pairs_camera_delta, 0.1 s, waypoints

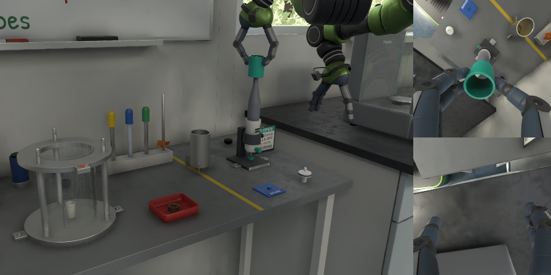R 380 -79 1236, -3 95 30, -49 -28 83, 126, tips 0 -75 146, 12 74 147, -12 74 147. L 135 -214 1111, 3 96 29, -94 -7 32, 33, tips 0 24 143, 12 -26 146, -12 -26 146. Base. Camera 436, 3 -95 -31

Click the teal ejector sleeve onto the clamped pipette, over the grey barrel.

R: position x=+0 y=+0 z=-1 rotation rx=+0.1 ry=+0.0 rz=+0.0 | L: position x=+0 y=+24 z=+8 rotation rx=+0.2 ry=+0.0 rz=+0.1 grip=-15 thumb thumb_x=+0 thumb_y=-39 thumb_z=-21 index index_x=+0 index_y=+36 index_z=-16 middle middle_x=+0 middle_y=+37 middle_z=-17 | base forward=+0 left=-1 turn_left=+0.0
